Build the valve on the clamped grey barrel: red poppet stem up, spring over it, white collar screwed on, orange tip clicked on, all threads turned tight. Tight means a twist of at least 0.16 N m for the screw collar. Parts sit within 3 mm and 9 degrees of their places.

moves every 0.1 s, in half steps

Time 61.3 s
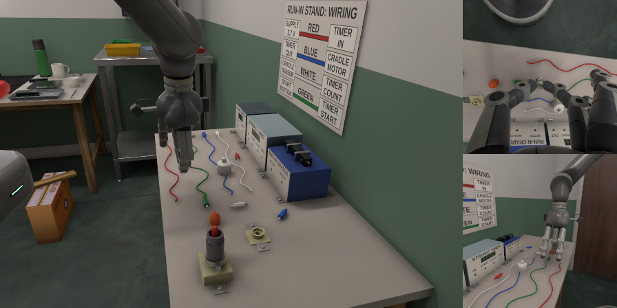C527 R473581416498600508468492594010t500482676i530601674m500515678r470601673e417449360

R534472403i500496502r500495502
R534474403i500496501r500495502
R533476404
R534478403
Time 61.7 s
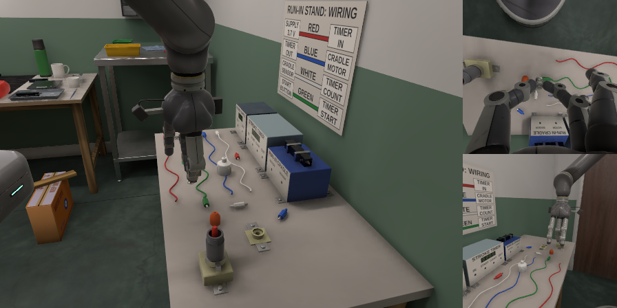C527 R481575394498600508468492594010t500482676i530594676m500515678r470596676e412447352

R536480402
R536480402
R536480402
R534484406
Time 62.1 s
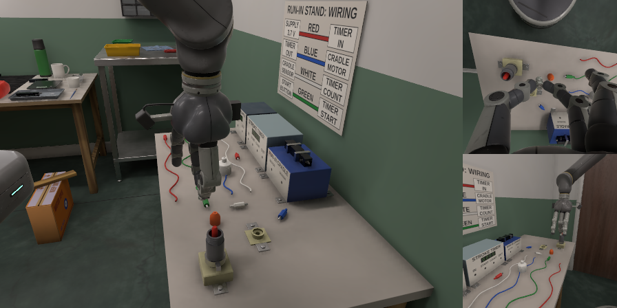C527 R489570372498600508468492594010t500482676i530594676m500515678r470595676e411446346

R530490411
R523498432
R516504455
R509504478
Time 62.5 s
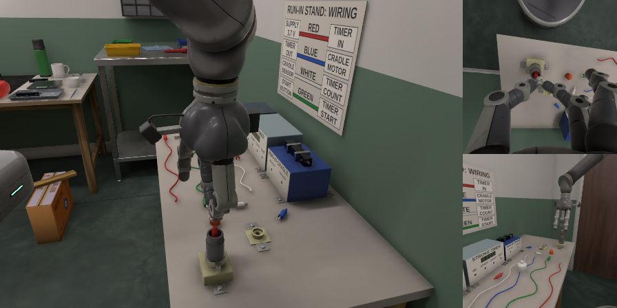C527 R494570357497600508468492594010t500482676i530594676m500515678r470595676e413447342

hold
R500500500
hold
R500502500
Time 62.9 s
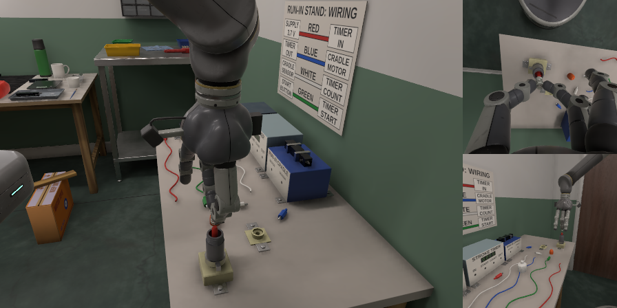C527 R494570356498600507468492595010t500482676i530594676m500515678r470595676e414447342

R498512501
R498522501
R500524500
R500522500
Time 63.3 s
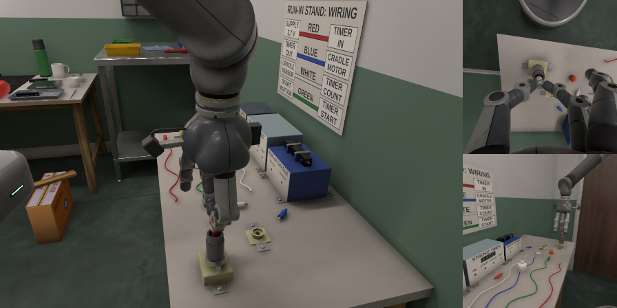C527 R494574356497600507468492595010t500482676i530594676m500515678r470595676e416448342

R500520500
R500520500
R500520500
R500518500
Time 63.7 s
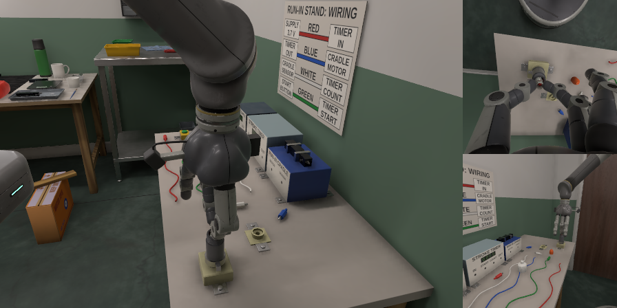C527 R494579356497600507468492595010t500482676i530594676m500515678r470595676e418449341

R500510500
hold
R500500500
hold
Rt500505498m500492497
R500500500500502500500t500502499m500497499
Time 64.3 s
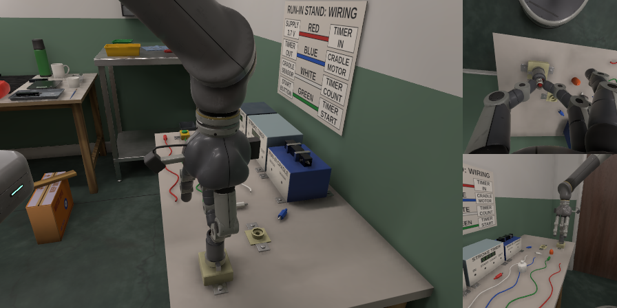C527 R494580356498600507468492595011t500481676i530594676m500515678r470595676e419450341

Rt500499500m500501500
Rt500498500m500502500
Rt500497500m500503500
Rt500496500m500504500
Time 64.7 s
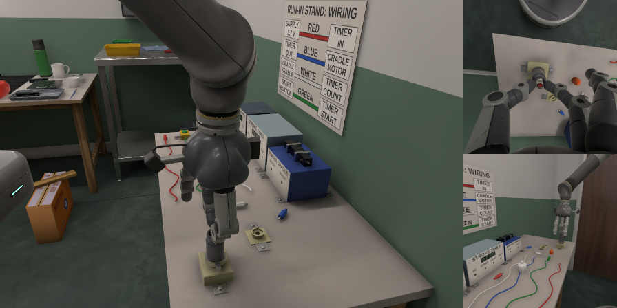C527 R494580356498600507469492595016t500479676i530594676m500518678r470595676e419450341

Rt500491500i500513493m500509500r500514493
Ri500517491m500508500r500520489
Ri500522488m500506500r500520488
Rt500499500i500514491m500501500r500515489
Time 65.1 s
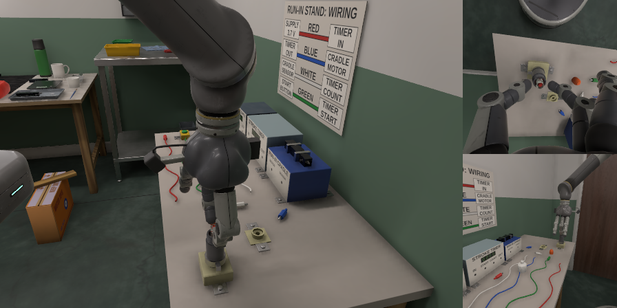C527 R494580356498600507469492595032t500471676i530615665m500526678r470615665e419450341

R500488500t500492500i500512491m500508500r500510491
R500466500t500490500m500510500r500507494
R499458516i500504497
R501464537i500503497m500505500r500503498
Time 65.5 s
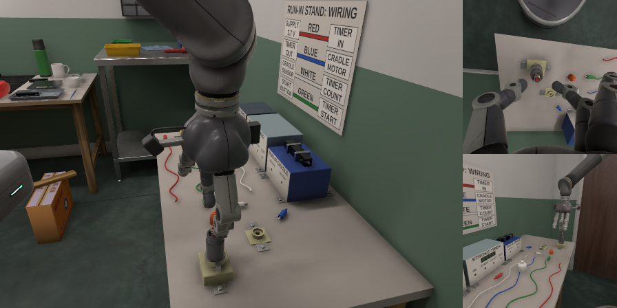C527 R494573359498600507469492595050t500463676i530620662m500535678r470624657e416448342

R503476566i500505496
R504488590497500500500i500505495
R504496603497498500500
R504502608497498500500i500502498
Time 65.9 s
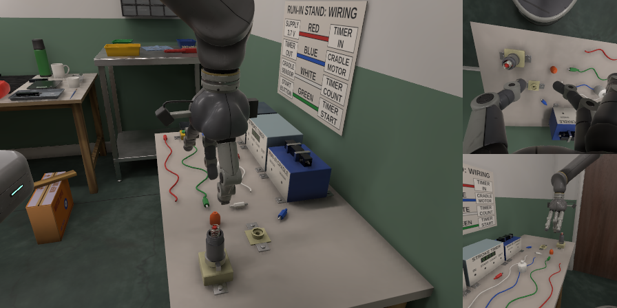C527 R495571379498600506468494595052t500461676i530624657m500537678r470625657e417448347

R504506608497498500500
R503508609499498498500
R502510607499498498500
R503512606499498498500
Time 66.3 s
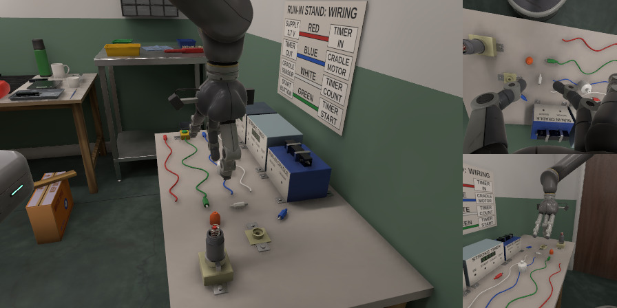C527 R495573403498600503467496594052t500461676i530625657m500537678r470625657e423452355

R505514605499498498500
R503518606499498498500
R503520606
R503522606500498497500
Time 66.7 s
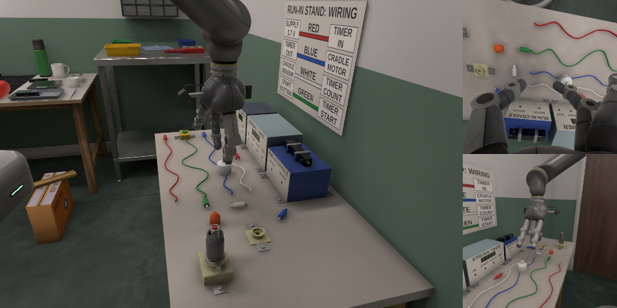C527 R496577427499600502466498594052t500461676i530625657m500537678r470625657e432458366

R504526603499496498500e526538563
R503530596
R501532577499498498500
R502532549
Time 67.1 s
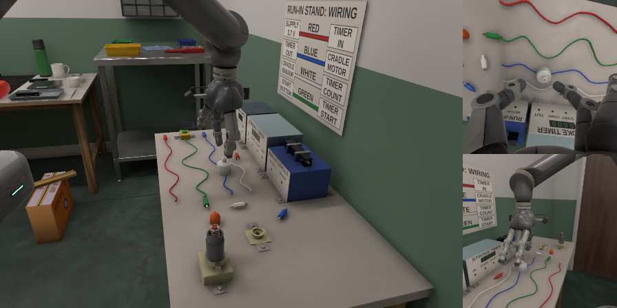C527 R496584446499600500465500594052t500461676i530625657m500537678r470625657e438468380

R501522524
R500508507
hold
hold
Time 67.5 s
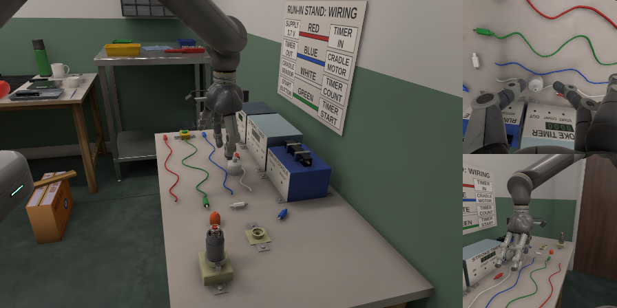C527 R497586448499600500465500594052t500461676i530625657m500537678r470625657e439470382

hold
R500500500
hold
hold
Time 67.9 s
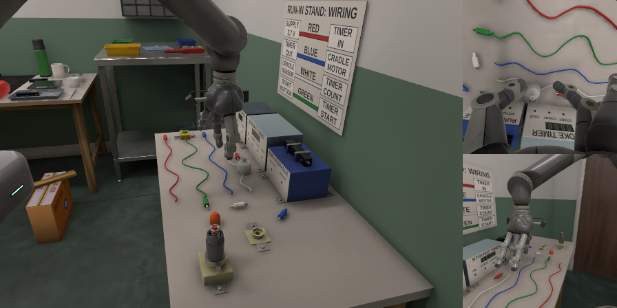C527 R497586448499600500465500593052t500461676i530625657m500537678r470625657e439470382

R518502501
R537504502500502500500
R550508502500506500500
R554512504500506500500
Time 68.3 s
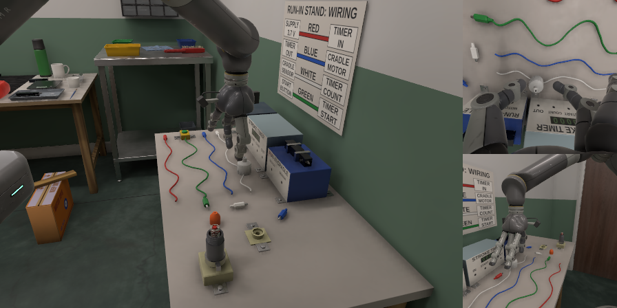C527 R505587448499600500467500594052t500461676i530625657m500537678r470625657e442474384

R545520503500506500500
R533532500500508497500
R517538499500508497500
R504540502502506499500
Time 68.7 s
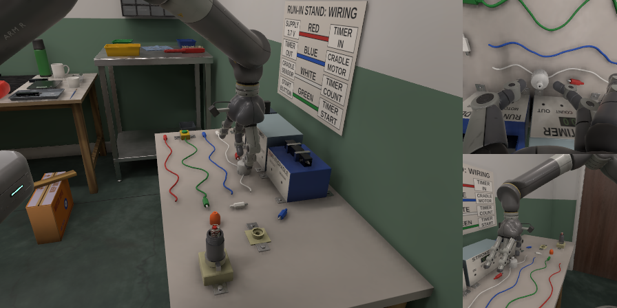C527 R511594449500600500472500596052t500461676i530625657m500537678r470625657e447481386

R500538500500504500500
R499532498500504500500
R500518500
hold
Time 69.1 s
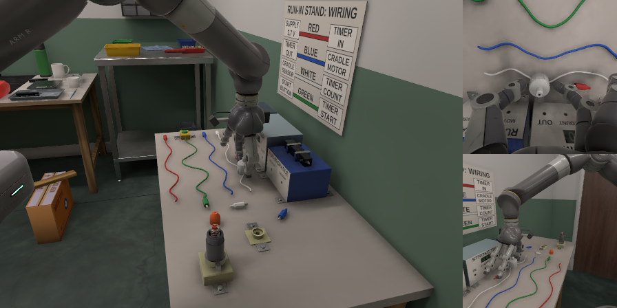C527 R511600449500600500475500597052t500461676i530625657m500537678r470625657e449484387

hold
R499502498t500504500m500496500
Rt500505500m500495500
Rt500505500m500495500
R500500500t500505500m500495500
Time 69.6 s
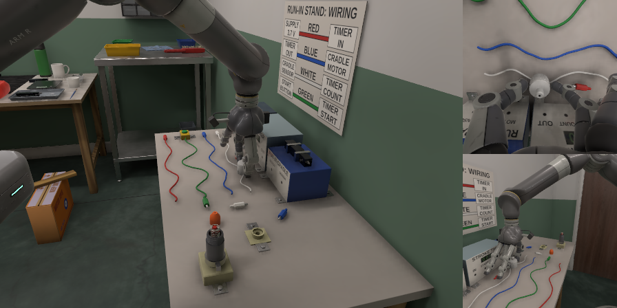C527 R511600449500600500475500597044t500465676i530625657m500532678r470625657e449484387

Rt500505500m500495500
Rt500505500m500495500
Rt500505500m500495500
Rt500503499i500499501m500495499
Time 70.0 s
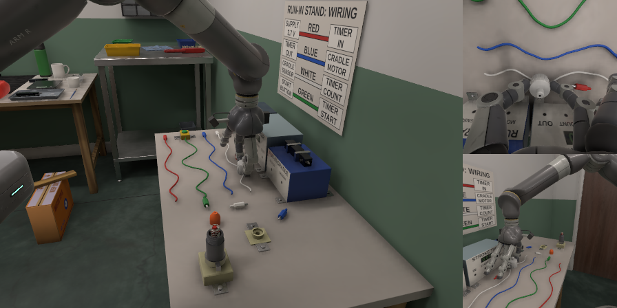C527 R511600449500600500475500597036t500469676i530625657m500528678r470625657e449484387

R500498500t500510497i500495505m500484495r500497503
R500484500t500517494i500493506m500474490r500493506
R499468496500498500500t500519493i500493506m500471488r500491508
R495458476500492500500t500520494i500492506m500471489r500492506
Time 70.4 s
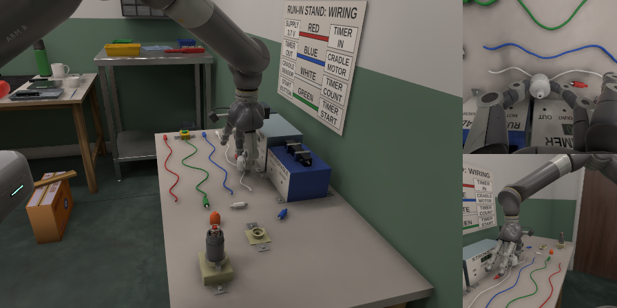C527 R511596448500600500473500596032t500471675i530618663m500527678r470618663e448482387

R491456452500486500500t500519494i500492506r500492506
R486456425500478500500i500492506r500493505
R483458405500472500500i500492505r500497502
R481464396498472501500i500492505
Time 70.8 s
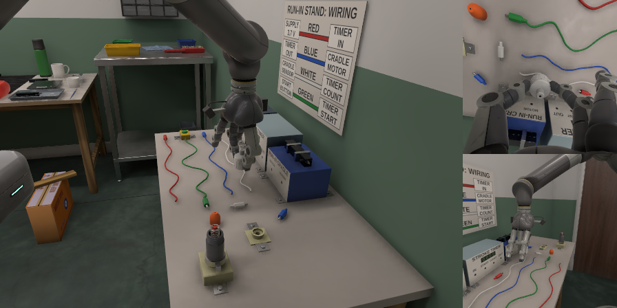C527 R508586430501600501456500590032t500471675i530608670m500527678r470606671e443471375

R479468397498470501500i500493504
R479472397498470501500i500493504
R480472395500470503500
R481474393500470503500i500495502
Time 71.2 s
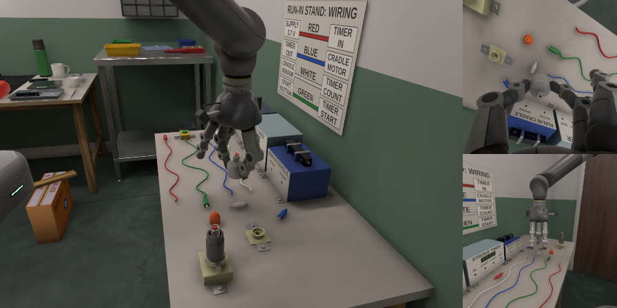C527 R503580407500600501436500577032t500471675i530601674m500527678r470605672e435460360

R481476393498472501500
R480478395498472501500i500497501
R478480393498470501500i500496502
R480482392498470501500
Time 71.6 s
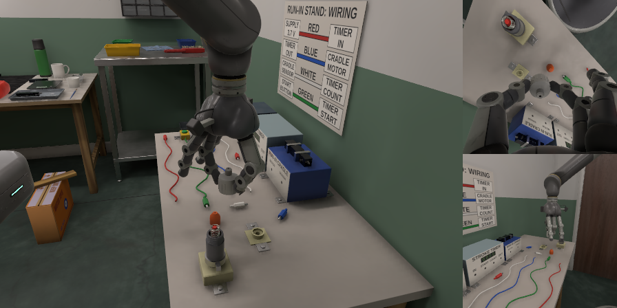C527 R499575383501600500420500561032t500471675i530596676m500527678r470605672e425453348

R480482395500470503500
R481484396500470503500
R482490401498472501500
R484498424498478501500
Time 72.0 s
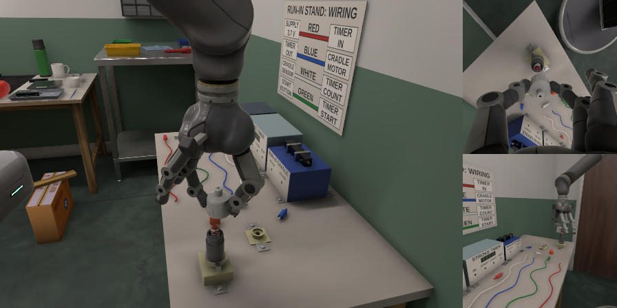C527 R495572361500600500409500541032t500471675i530594677m500527678r470605672e416448341

R489504450498484501500
R497504477500490500500
R500502493
hold
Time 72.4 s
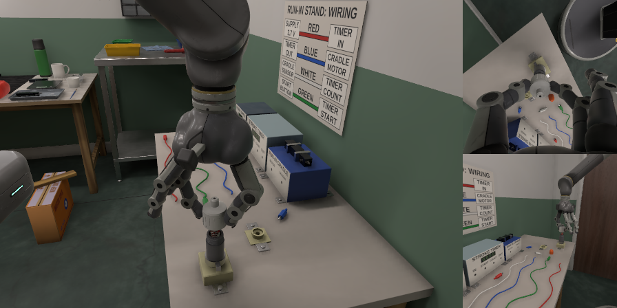C527 R494573356500600501407500536032t500471675i530594677m500527678r470605672e414448339

R500500500498502501500
hold
hold
hold
R500504500
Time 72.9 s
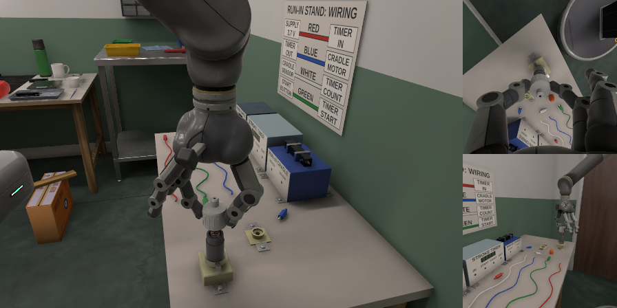C527 R494573356499600500407499536032t500471675i530594677m500527678r470605672e415448339

R500510500
R500512500
R500510500
R500510500
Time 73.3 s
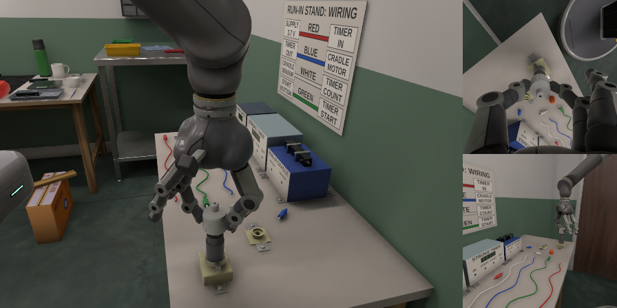C527 R494576356499600500407499536032t500471675i530594677m500527678r470605672e416449339

R500510500
R500510500
R500510500
R500512500
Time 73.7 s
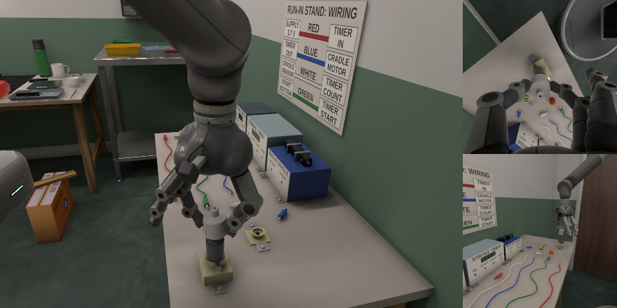C527 R494578356499600500407499536032t500471675i530594677m500527678r470605672e418449338

R500512500
R500510500
R500508500
R498506501
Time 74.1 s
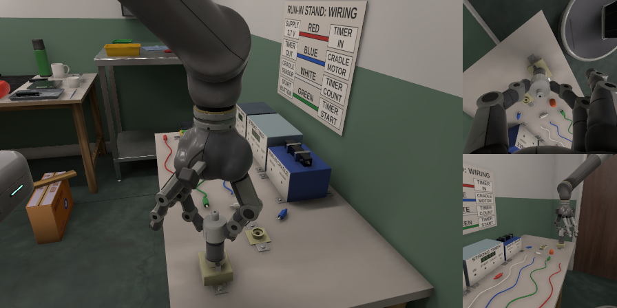C527 R494580356499600500407499536032t500471675i530594677m500527677r470605672e419450338

R500500500
hold
hold
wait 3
R500502500499526498500
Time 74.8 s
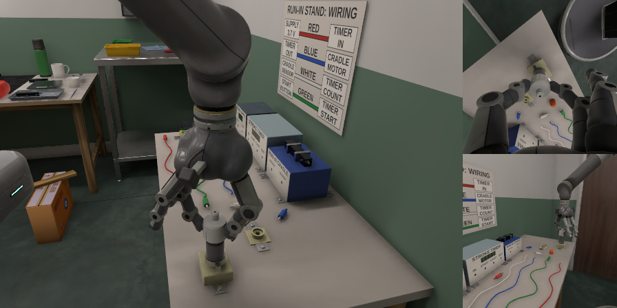C527 R494580356499600500408499539032t500471675i530594677m500527678r470605672e419450338

R500502503499556498500
R501502502500580500500
R501502502500594500500
R501502502499600498500
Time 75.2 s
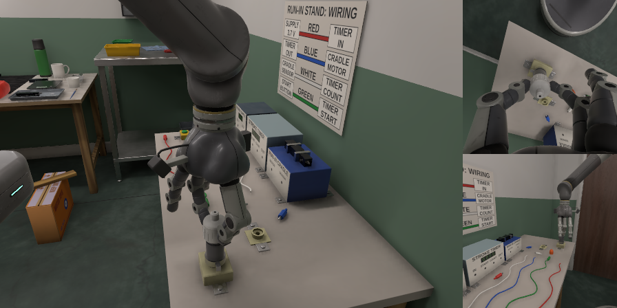C527 R494580356500600500449500586032t500471675i530594677m500527678r470605672e418449341

R501502502499600498500
R501502502500600500500
R503502500500600500500
R502502499500600500500
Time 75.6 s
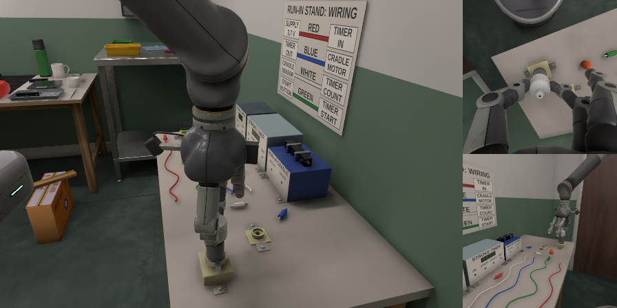C527 R494580356500600500523500597032t500471675i530594677m500527678r470605672e418449345

R502502499498600501500
R502502499498600501500
R502502499499600498500
R502502499499600498500
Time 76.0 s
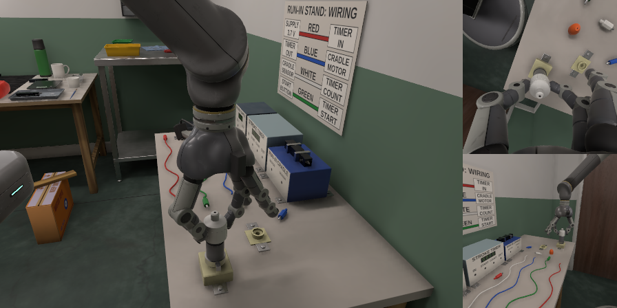C527 R494580357500600500585500553032t500471675i530594677m500527678r470605672e418449348

R502502499498600501500
R502502499498600501500
R500502497500600500500
R500502497500602500500
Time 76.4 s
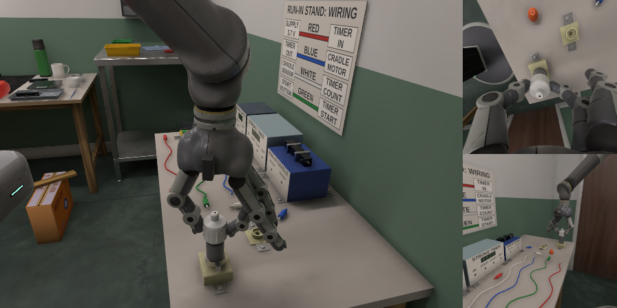C527 R494580357500600500598500478032t500471675i530594677m500527678r470605672e418449352

R500502497500604500500
R500502497500604500500
R500502497500604500500
R499502498500604500500
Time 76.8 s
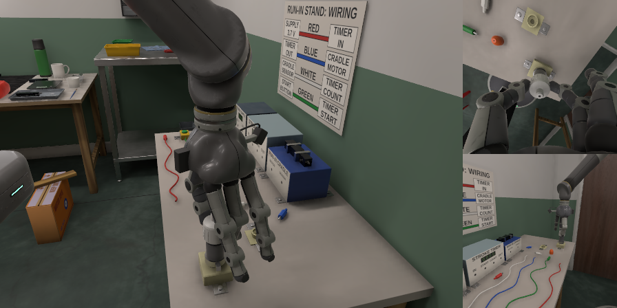C527 R494580356500600500551500414032t500471675i530594677m500526677r470605672e418449355

R499502498500604500500
R499502498501604502500
R499502498501606502500
R499502498500604500500
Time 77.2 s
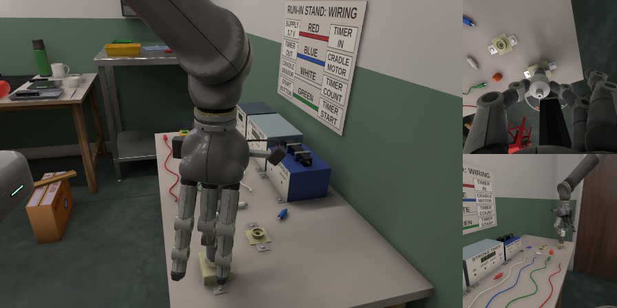C527 R494580356500600501473501404032t500471676i530594677m500526677r470605672e417449359

R497502500500604500500
R497502500500604500500
R497502500500604500500
R498502501500604500500
